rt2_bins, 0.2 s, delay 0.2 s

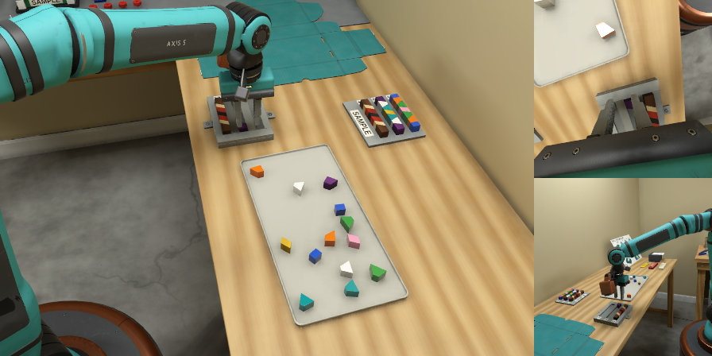R 677 118 65, 0 0 -100, -89 45 0, 29. Camera 215 -580 758, 41 55 -73, 80 -60 0

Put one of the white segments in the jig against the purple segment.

0 126 91 126 129 128 102 188
